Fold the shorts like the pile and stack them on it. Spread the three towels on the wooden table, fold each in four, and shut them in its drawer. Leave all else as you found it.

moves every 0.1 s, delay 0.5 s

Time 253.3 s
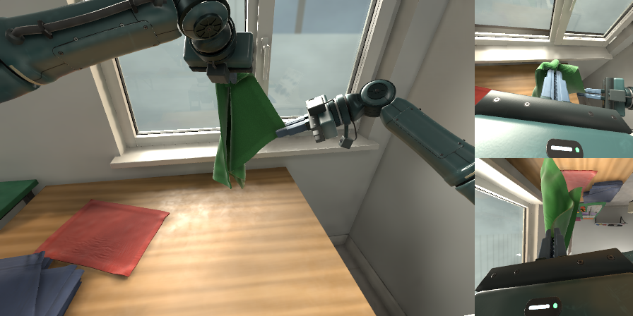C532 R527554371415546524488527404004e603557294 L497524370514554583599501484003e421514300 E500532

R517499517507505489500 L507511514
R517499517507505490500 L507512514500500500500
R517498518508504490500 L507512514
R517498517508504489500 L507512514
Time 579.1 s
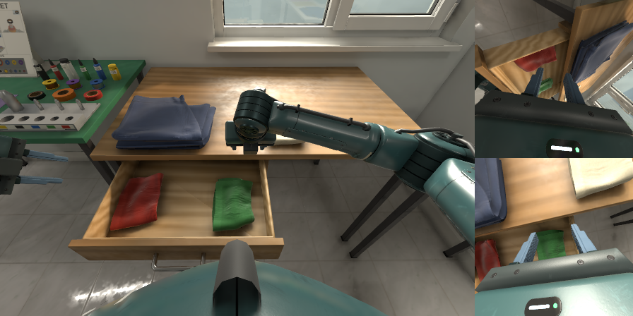C546 R509597357500585552600500500066e579561306 L396595330542576550518439577041e366537230 E500546

R528503534499500500494
R528505535
R526506534
R520506527
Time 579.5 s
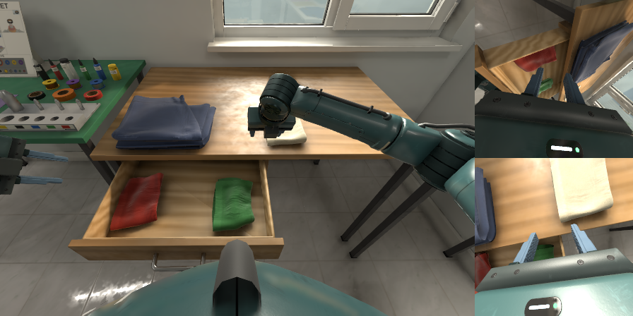C546 R522596370500586552600500500066e586558304 L396595330542576550518439577041e366537230 E500546

R513505519
R506503509
hold
R500500500
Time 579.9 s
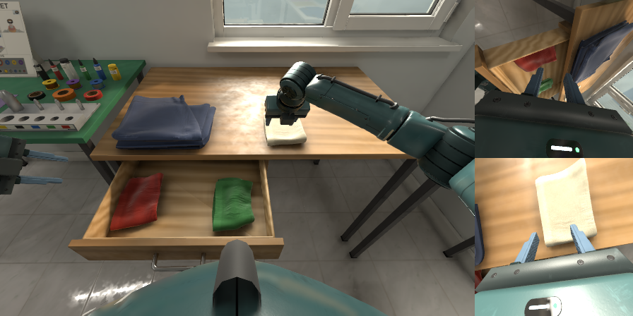C546 R535598386500586550600500500063e587557304 L396595330542576550518439577041e366537230 E500546

hold
hold
R500504503
R501509506
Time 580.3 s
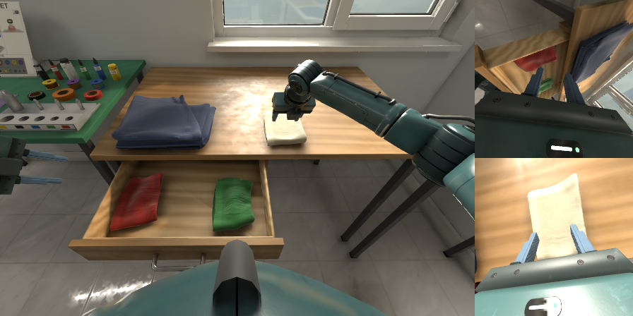C546 R540600393500586551600500500063e585557305 L396595330542576550518439577041e366537230 E500546

R501514508
R502516509
R503517510
R502516510
R501513508500500500500
R501509506
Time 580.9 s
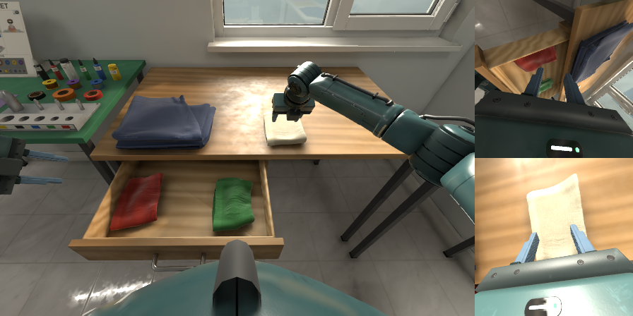C546 R540602394500586551600500500063e584557305 L396595330542576550518439577041e366537230 E500546

hold
hold
R500501500
hold
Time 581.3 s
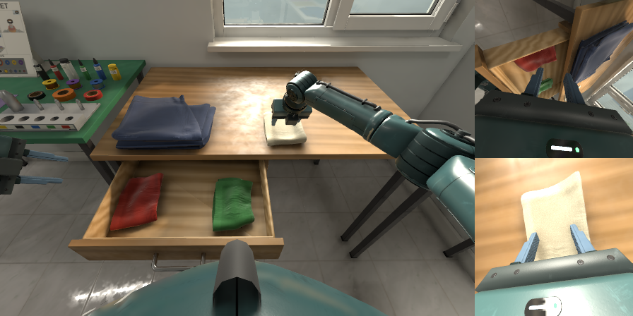C546 R541609398500586551600500500063e579560306 L396595330542576550518439577041e366537230 E500546

hold
hold
hold
hold
hold
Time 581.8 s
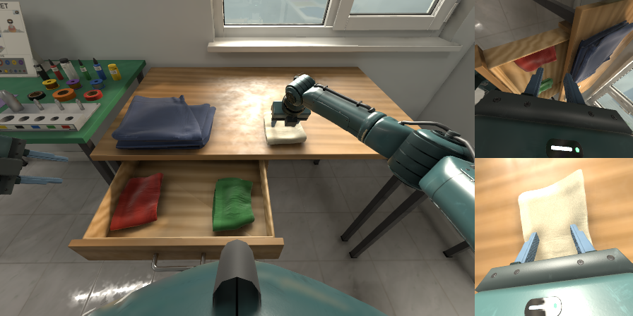C546 R541611400500586551600500500063e577560306 L396595330542576550518439577041e366537230 E500546

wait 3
R500502501
R500503502
hold
R500503501
hold
R500503501
R500504502
hold
hold
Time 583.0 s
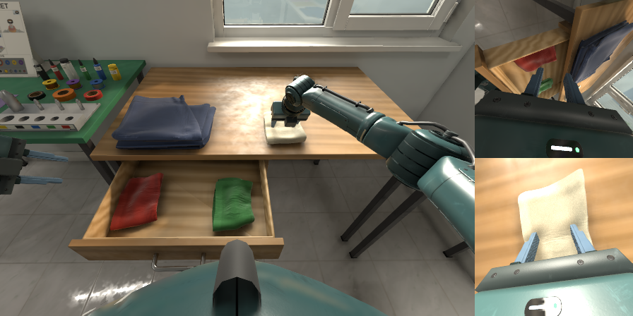C546 R541612400500586551600500500062e577560306 L396595331542576550518439577041e366537230 E500546

R501504501499500500490
R502504501499500500490
R503504501500500500490
R504505501500500499493
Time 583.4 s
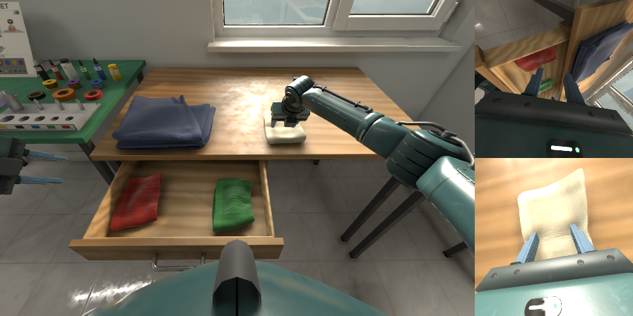C546 R541612401500586551600500500062e576560307 L396595331542576550518439577041e366537230 E500546

R505505501499500499490
R504505500499500500492
R504505500500500500490
R504506500
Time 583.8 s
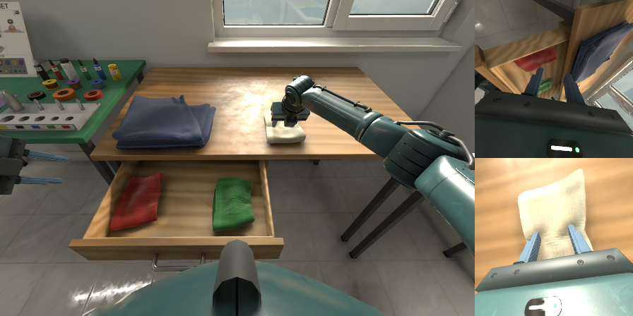C546 R541612401500586550600500500053e576560307 L396595331542576550518439577041e366537230 E500546

R504506500499500500490
R505506500499501499490
R505506500499501499490
R505507500499500500490
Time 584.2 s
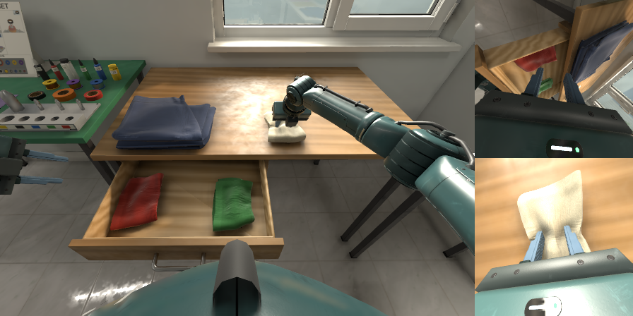C546 R542612402500586551600500500039e576560307 L396595331542576550518439577041e366537230 E500546

R505508500499500500490
R505507500499500499490
R505508500499500499491
R505508500
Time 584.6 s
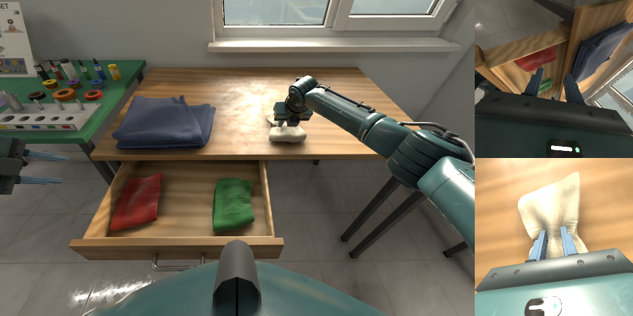C546 R543612402500586551600500500027e577561307 L396595331542576550518439577041e366537230 E500546

R506507499499500499491
R506508499
R506508500
hold
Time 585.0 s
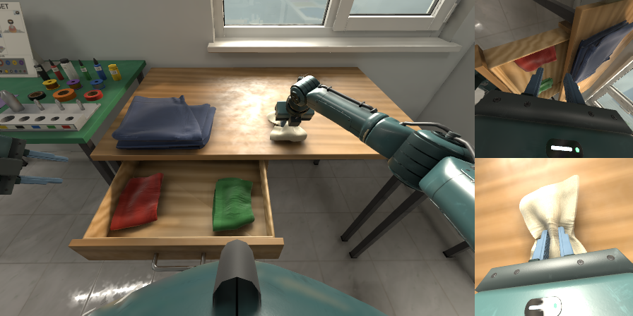C546 R545612402499586551600501500019e578560306 L396595331542576550518439577041e366537230 E500546

hold
hold
hold
hold
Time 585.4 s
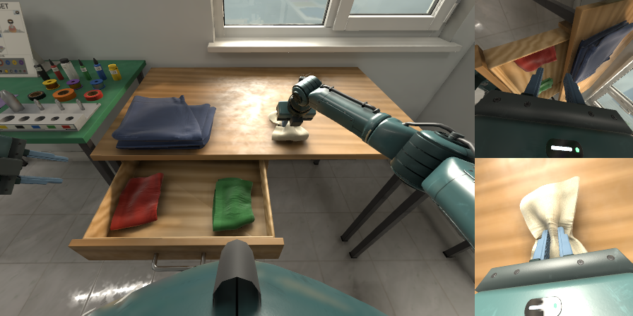C546 R546612402499586551600501501017e579561306 L396595331542576550518439577041e366537230 E500546

R504501499498501499500
R504495499
R503490500
R500486500
R499485499
R499486499500501499500
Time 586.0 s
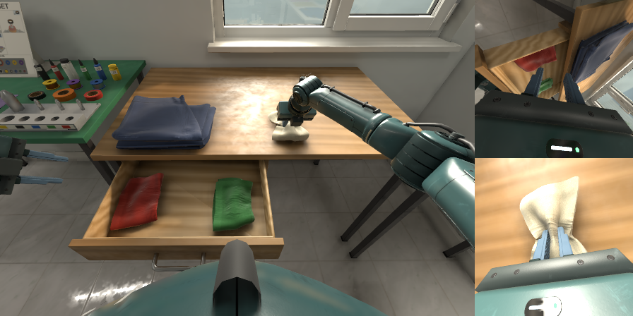C546 R546612402499586551600501501017e579561306 L396595331542576550518439577041e366537230 E500546

R499486499
R499487498
R499487497
R499487496
